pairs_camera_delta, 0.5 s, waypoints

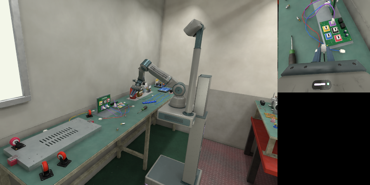R -76 31 1834, -47 85 -26, -76 -24 60, 18. Base. Camera 658, 6 -96 -28

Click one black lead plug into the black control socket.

position x=-57 y=-35 z=-94 rotation rx=-5.8 ry=+33.8 rz=+15.3 grip=-18 | base forward=+0 left=+0 turn_left=+0.0
